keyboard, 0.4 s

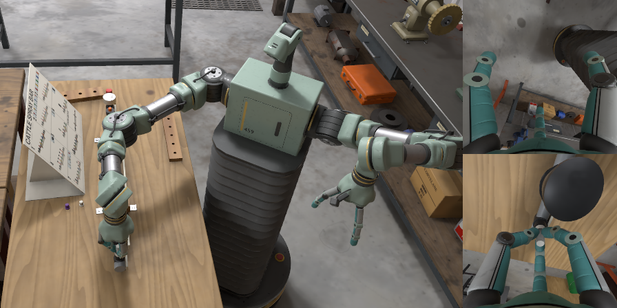R -182 1167 744, 0 100 -1, 100 0 3, 7, tips 0 -10 145, 10 6 145, -11 7 145. L 429 939 752, 0 100 0, -92 0 38, 142, tips 0 82 147, 71 -41 147, -71 -41 147. Base. Camera 2154, 9 70 71, 99 -13 0

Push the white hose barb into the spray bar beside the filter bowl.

R> f5 z18 thumb 1 3 -3 index -4 -3 -7 middle 4 -1 -5
